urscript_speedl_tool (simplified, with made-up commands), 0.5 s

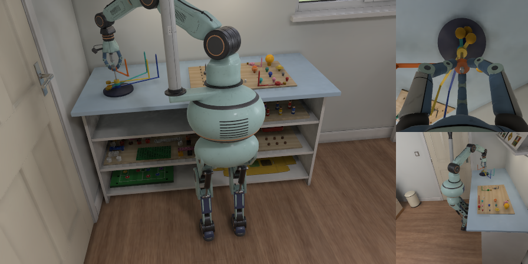R -483 615 1634, -1 100 0, -23 0 97, 23, tips 0 -19 146, 17 9 146, -17 10 146. Base. Camera 1536, -3 54 84, 100 5 0

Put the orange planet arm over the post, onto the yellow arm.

speedl(in_tool([0.000, 0.000, 0.103, 0.00, 0.00, 0.00]), a=5)
rq_move(241)
set_thumb([0.000, -0.004, 0.002])
set_index([0.005, 0.002, 0.004])
set_middle([-0.004, 0.002, 0.003])
set_base([0.000, 0.000, 0.000])
